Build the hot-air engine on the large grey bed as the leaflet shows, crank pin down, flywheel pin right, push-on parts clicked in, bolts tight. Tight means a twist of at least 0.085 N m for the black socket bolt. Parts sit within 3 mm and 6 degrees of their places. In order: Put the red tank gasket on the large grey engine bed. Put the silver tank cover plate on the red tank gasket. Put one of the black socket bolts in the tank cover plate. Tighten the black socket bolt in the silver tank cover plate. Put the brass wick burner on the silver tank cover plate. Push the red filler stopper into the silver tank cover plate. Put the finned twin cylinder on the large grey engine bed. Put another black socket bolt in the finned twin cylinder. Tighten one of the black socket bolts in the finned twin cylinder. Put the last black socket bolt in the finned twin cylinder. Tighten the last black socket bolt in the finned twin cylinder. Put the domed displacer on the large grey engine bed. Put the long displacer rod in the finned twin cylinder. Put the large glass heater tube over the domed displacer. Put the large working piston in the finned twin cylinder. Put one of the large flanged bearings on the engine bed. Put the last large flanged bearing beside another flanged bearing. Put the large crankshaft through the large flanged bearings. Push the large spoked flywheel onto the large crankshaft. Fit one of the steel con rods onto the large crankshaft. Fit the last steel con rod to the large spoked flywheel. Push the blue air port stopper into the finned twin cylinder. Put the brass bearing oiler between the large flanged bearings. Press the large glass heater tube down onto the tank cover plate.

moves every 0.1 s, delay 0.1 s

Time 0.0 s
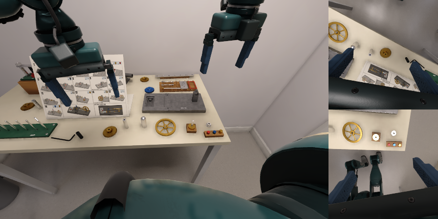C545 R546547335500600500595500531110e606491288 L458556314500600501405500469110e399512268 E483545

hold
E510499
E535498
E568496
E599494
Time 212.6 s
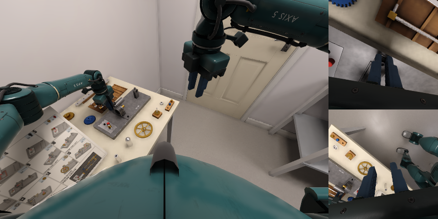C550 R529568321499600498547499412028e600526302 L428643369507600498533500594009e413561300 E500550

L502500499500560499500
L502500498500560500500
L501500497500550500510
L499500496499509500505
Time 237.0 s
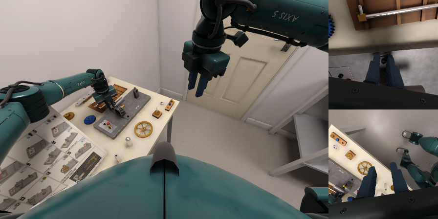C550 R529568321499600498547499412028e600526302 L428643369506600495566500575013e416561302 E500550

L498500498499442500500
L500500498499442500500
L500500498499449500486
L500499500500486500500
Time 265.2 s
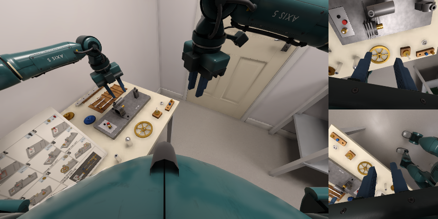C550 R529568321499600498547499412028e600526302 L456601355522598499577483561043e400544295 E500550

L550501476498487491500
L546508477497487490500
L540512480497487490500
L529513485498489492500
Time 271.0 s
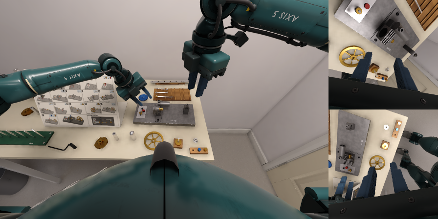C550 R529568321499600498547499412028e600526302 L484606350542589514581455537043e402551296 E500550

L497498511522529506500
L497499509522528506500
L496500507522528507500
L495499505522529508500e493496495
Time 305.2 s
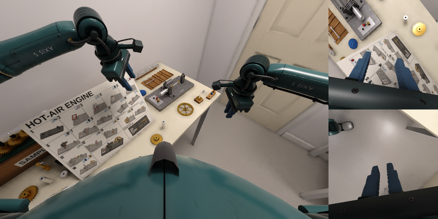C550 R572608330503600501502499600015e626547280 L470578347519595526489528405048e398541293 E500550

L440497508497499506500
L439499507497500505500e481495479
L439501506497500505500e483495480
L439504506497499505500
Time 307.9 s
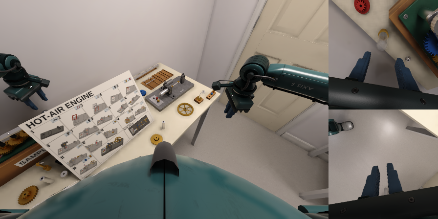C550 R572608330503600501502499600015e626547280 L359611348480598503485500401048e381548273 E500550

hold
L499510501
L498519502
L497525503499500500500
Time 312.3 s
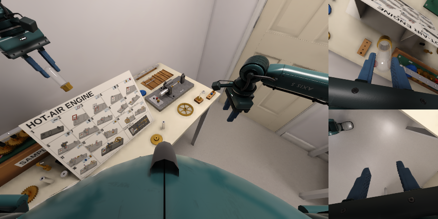C550 R572608330503600501502499600050e626547280 L408567345521598495454505411029e384537277 E500550

L563488495500508489500
L564492495500507489500
L565497495501507488500
L564501494501507488500
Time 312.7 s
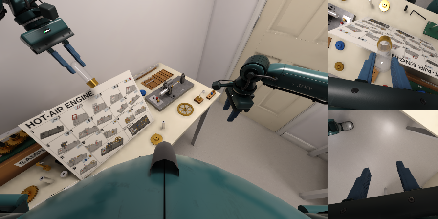C550 R572608330503600501502499600050e626547280 L436562343536593493446514417029e387536282 E500550

L563505494501507488500
R500498500 L563509495501507488500e512510513
R497490500499501502500 L562514495502507487500e513512513
R492479500497502505500 L560518495502507487500
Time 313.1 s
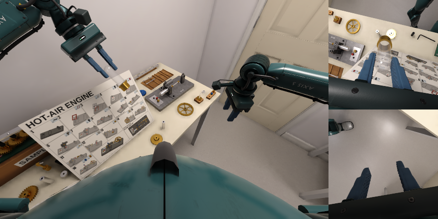C550 R572607330503600501502499600050e626547280 L464565341551586490440526424029e392540288 E500550

R485467501495503508500 L559523495502506488500
R476460503494504511500 L557527495503506488500
R465461505492505513500 L553532495504506487500
R454467506490505515500 L549537496504506487500
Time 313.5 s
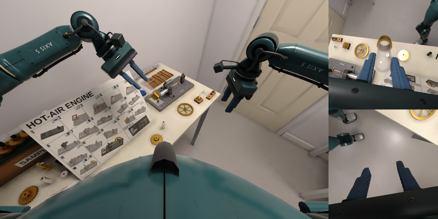C550 R563592331488599493507508599050e625543282 L489576339564576487439540432029e400549294 E500550

R446481507489506516500 L544541497504505487500
R443497508488506516500 L541545497504505487500
R447515507488506516500 L533546498504505488500e517533499
R453529506489506515500 L526545498504504490500
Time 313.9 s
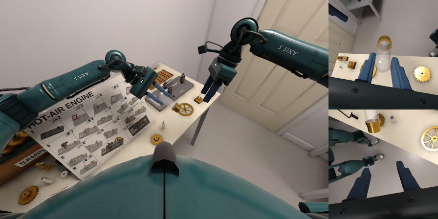C550 R540586334464591478512528595050e614545293 L508594337576563484442555440029e409564297 E500550

R464537505491505513500 L518536499503502492500
R475538504493504511500 L512524499502501494500
R485533501494502508500 L506513499
R493524500496501505500
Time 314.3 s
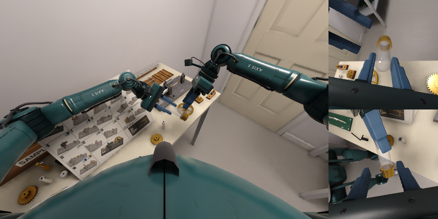C550 R525601336447579469512543589050e606556298 L515607336582555484446564445029e414574295 E500550

R497512500
hold
hold
hold
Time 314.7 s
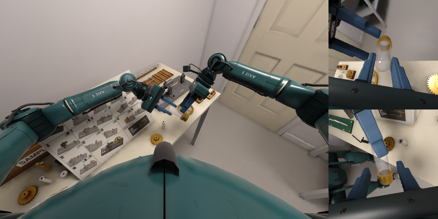C550 R524606336444576467511545588050e604560298 L515607336582555484446564445029e415575295 E500550

R497507497500501500500
R493513493499502500500
R492513492
R492511494
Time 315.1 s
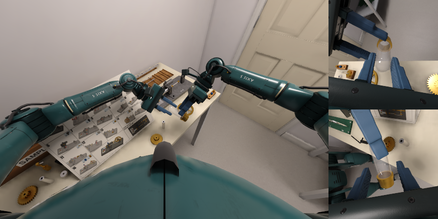C550 R522609334444576468512546588050e604562297 L515607336582555484446564445029e415575295 E500550

R493511495
R494509496
R497505498
hold
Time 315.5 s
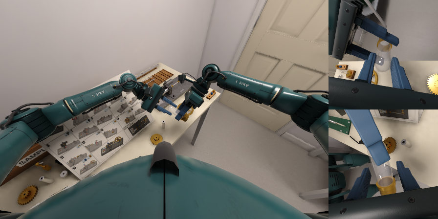C550 R519613332444576468512546588050e603564297 L515607337582555484446564445029e415575295 E500550

R500500500
hold
R500500500500500500460
R500500500500500500460
R500500500500500500460
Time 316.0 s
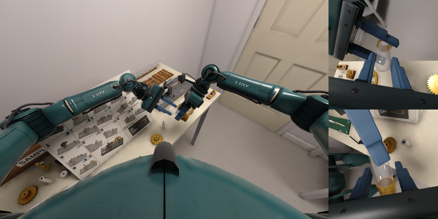C550 R519613332444576468512546588041e603564297 L515607337582555484446564445029e415575295 E500550

R500500500500500500464
hold
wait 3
L500500500500500500512
hold
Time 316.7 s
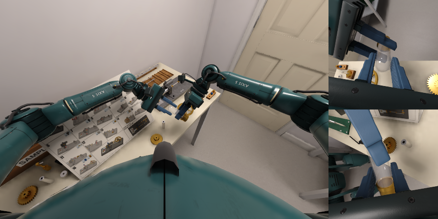C550 R519613332444576468512546588029e603564297 L515607337582555484446564445029e415575295 E500550

hold
hold
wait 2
L490493502
L481484504
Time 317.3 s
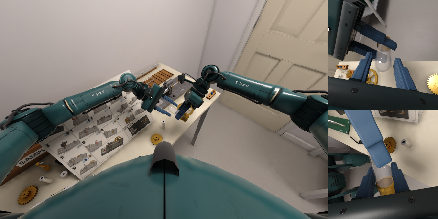C550 R519614332444576468512546588029e603564297 L515607337582555484446564445041e415575295 E500550

L478472505
L481461503
L484457500496497502500
L486462495490494504500
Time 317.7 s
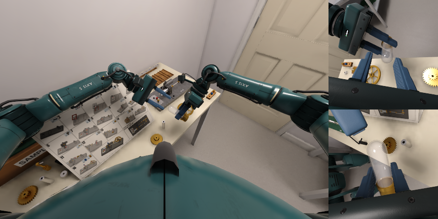C550 R519614332444576468512546588029e603564297 L507596338582555484447564444041e408569294 E500550

L487477488482488506500
L487493482476483509486
L486500479472480511500
L484501478471479511500
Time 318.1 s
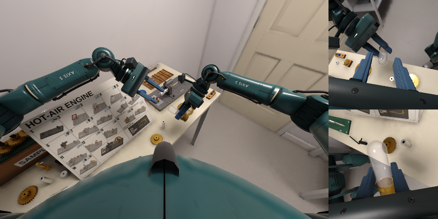C550 R519614332444576468512546588029e603564297 L501585333579559484453542422035e401562292 E500550

L482500477472478511500e481485487
L480500477472478511500e480484485
L479500477472477511500e481484484
L478501477473477512500
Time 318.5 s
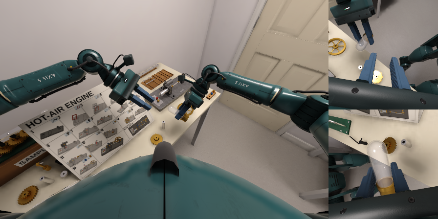C550 R519614332444576468512546588029e603564297 L493585323574565484481497402027e393555286 E500550

L476500477474476512500
L475500477474476512500
L474501477474475512500
L473501477475474512500
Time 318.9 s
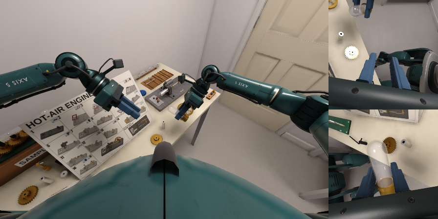C550 R519614332444576468512546588029e603564297 L482586313569571483521458412027e384549277 E500550

L472502477476474512500
L472502477476474512500
L471503478477473512500
L471503479478473512500
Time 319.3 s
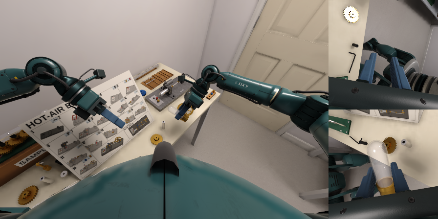C550 R519614332444576468512546588029e603564297 L470586303563576482560439448027e377545265 E500550

L471503479478473512500
L471504479478472512500
L470505481479471512500
L470506482480471512500
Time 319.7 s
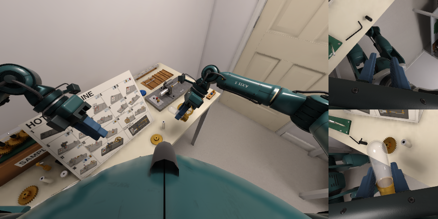C550 R519614332444576468512546588029e603564297 L457588293557580482582443501027e373542250 E500550

L471507482480472512500
L471508483481471513500
L472508485482470513500
L472509486482470513500
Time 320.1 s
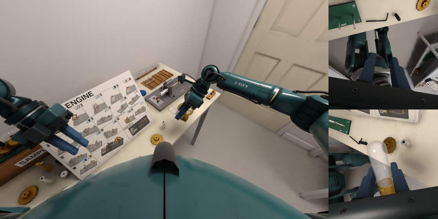C550 R519614332444576468512546588029e603564297 L444591285550585481578466552027e371539236 E500550

L473510487483470512500e501498477
L474511489484469512500e502499479
R500499500 L475513491484468513500
L476514491485469513500
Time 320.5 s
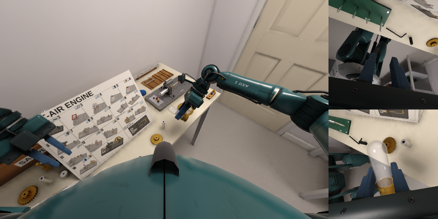C550 R519614332444576468512546588029e603564297 L432595279543588480547497588027e372537225 E500550

L477515493486469513500
L478516495486468513500
L480517497487468513500
L481519498488467513500
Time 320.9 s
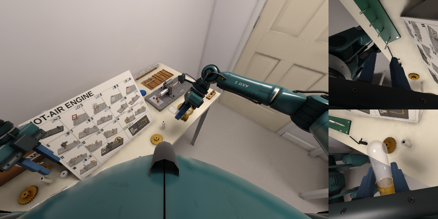C550 R519614332444576468512546588029e603564297 L421602276536591479497523597027e372535220 E500550

L483521500489467513500
L485522502489467513500e498504505
L487523504489467513500
L487523503492471513500
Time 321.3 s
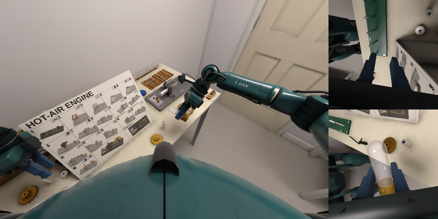C550 R519614332444576468512546588029e603564297 L413611276528594479446533577027e372534221 E500550

L482521489503491511500
L475517479513511510500
L462512493514518509500
L451509517512518508500
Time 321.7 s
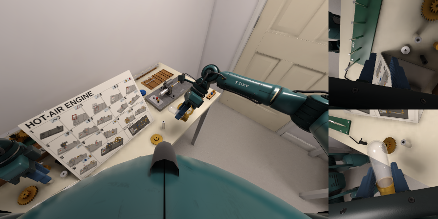C550 R519614332444576468512546588029e603564297 L405620272515598486429520568027e373532217 E500550

L449508531509514507500
L456506532506510506500
L467503526504507504500
L478502519503505503500
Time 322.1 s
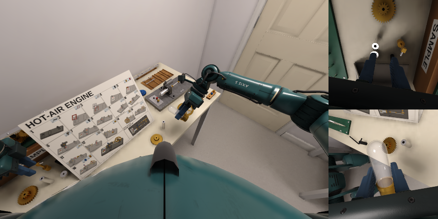C550 R519614332444576468512546588029e603564297 L384624282503600498445503583027e373532218 E500550

L490501510
L497500503
hold
hold
